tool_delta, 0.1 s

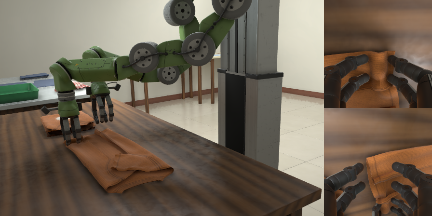R -248 315 1148, 12 95 -27, 48 -30 -83, 46, tips 18 -31 147, 18 31 147, -18 31 147, -18 -31 147. L -351 357 1045, 0 100 0, -45 0 89, 30, tips 18 23 146, 18 -23 146, -18 -22 146, -18 24 146. Base. Camera 1156, -1 24 97, 100 5 0

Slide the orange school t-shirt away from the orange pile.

R500500500500500500501t500500500i500500500m500500500r500500500 L499494503501500500492t500495500i500504500m500504500r500496500 B500500500
